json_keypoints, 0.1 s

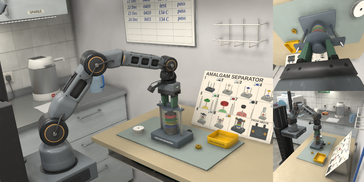R 561 -194 196, 0 0 -100, -2 100 0, 42. Base. Camera -457 -1121 690, 63 72 -29, 73 -68 -9
{"arm": {"points": [560.8, -193.7, 315.9, 561.8, -225.2, 195.9, 560.7, -162.9, 195.8]}, "base": [0.0, 0.0, 0.000]}

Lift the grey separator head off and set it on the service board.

{"arm": {"points": [560.7, -193.8, 316.2, 561.6, -215.3, 196.2, 560.9, -172.9, 196.1]}}
